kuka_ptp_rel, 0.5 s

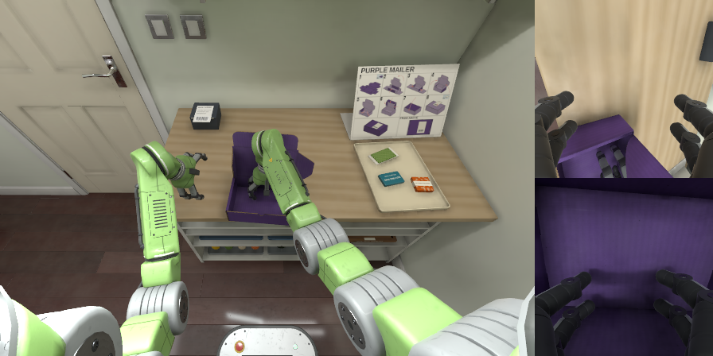R joints -21 31 14 55 139 122 69, 586 5 33, 1 2 -100, 0 100 2, 70, tips 18 -43 147, 18 43 147, -18 43 147, -18 -43 147. L joints 9 -8 43 88 152 115 -48, 579 231 138, 49 -10 -87, 87 -5 50, 110, tips 18 63 147, 18 -63 146, -18 -63 146, -18 64 146. Torso joints 740. Base. Head 0 53. Camera 108 2 759, 60 0 -80, 0 -100 0

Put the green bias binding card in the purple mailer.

R: PTP_REL {A1 -0.03, A2 -0.08, A3 0.07, A4 0.08, A5 -0.06, A6 0.08, A7 -0.02}
L: PTP_REL {A1 0.04, A2 -0.06, A3 0.03, A4 0.06, A5 0.01, A6 0.03, A7 -0.03}
L: GRIP(110.5)
SET_base({forward 8.9, left -4.4, turn_left 0.00})
